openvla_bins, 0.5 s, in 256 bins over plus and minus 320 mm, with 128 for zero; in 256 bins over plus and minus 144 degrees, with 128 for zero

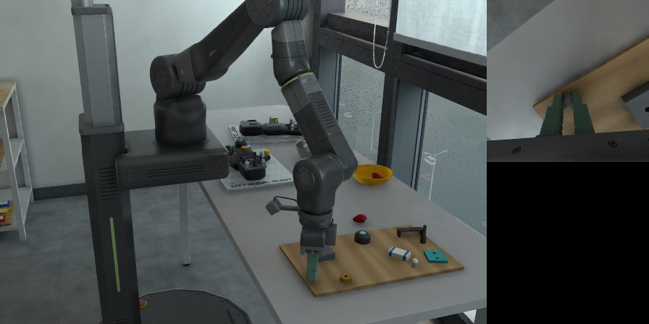R 145 234 1104, 0 94 35, 19 -34 92, 12. Base. Camera 637, 0 -94 -35

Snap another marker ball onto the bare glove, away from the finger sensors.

138 104 143 128 129 128 0 128 128 128
